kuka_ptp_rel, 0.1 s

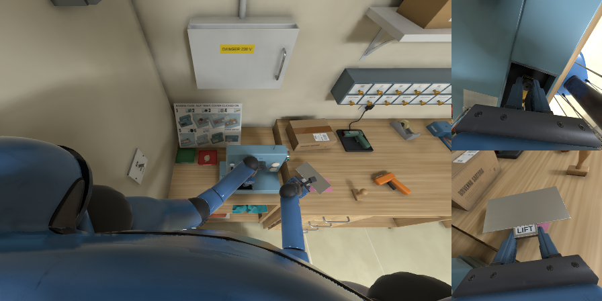R joints -5 -8 93 -44 -56 -116, 506 -302 922, 56 -52 -65, -68 -73 0, 44. L joints -30 15 70 0 -85 143, 461 -4 865, 0 0 -100, -92 -39 0, 19. Torso joints 832. Base. Head 15 57. Camera 97 18 1744, 52 14 -84, 25 -97 0

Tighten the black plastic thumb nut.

R: GRIP(33.6)
L: PTP_REL {A1 -0.02, A2 -0.05, A3 0.07, A4 0.02, A5 -0.01, A6 -11.58}
L: GRIP(11.2)
